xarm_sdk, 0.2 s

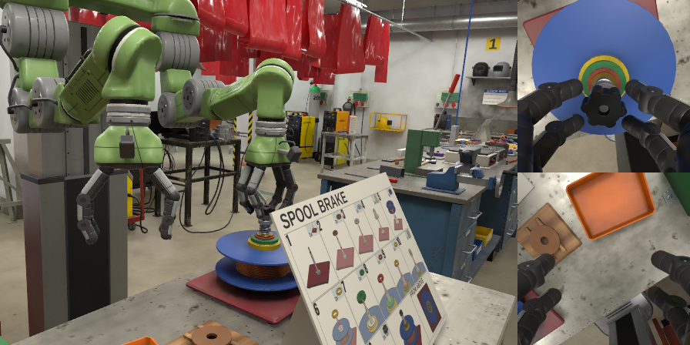R 564 -295 1053, 8 -5 -100, -58 -82 0, 84, tips 18 -50 147, 18 50 147, -18 50 147, -18 -50 147. L 566 30 1027, 0 0 -100, -30 -95 0, 36, tips 19 26 147, 18 -26 147, -18 -26 147, -18 26 147. Base. Camera 1067 -647 1254, -60 78 -18, 78 62 5
right.set_servo_cartesian([563.7, -295.4, 1053.3, -179.8, -5.4, -35.4])
right.set_gripper_position(566)
right.move_thumb(18.4, -50.2, 146.7)
right.move_index(18.4, 49.9, 146.7)
right.move_middle(-18.4, 49.9, 146.8)
right.move_ring(-18.4, -49.8, 146.8)
left.set_servo_cartesian([565.8, 30.4, 1026.9, -179.9, -0.2, -17.7])
left.set_gripper_position(244)
left.move_thumb(18.9, 25.9, 147.1)
left.move_index(18.4, -26.3, 146.5)
left.move_middle(-18.4, -26.0, 146.6)
left.move_ring(-18.4, 25.7, 146.8)
base.move(0.0, 0.0, 0.0)

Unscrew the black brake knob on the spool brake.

right.set_servo_cartesian([563.8, -295.4, 1053.3, -179.8, -5.3, -35.4])
right.set_gripper_position(569)
right.move_thumb(18.4, -50.3, 146.7)
right.move_index(18.4, 50.2, 146.7)
right.move_middle(-18.4, 50.2, 146.7)
right.move_ring(-18.4, -50.4, 146.7)
left.set_servo_cartesian([565.7, 30.4, 1027.1, -179.9, -0.1, -42.1])
left.set_gripper_position(141)
left.move_thumb(18.9, 19.0, 147.1)
left.move_index(18.4, -19.1, 146.5)
left.move_middle(-18.4, -19.3, 146.5)
left.move_ring(-18.4, 18.5, 146.8)
base.move(0.0, 0.1, 0.0)
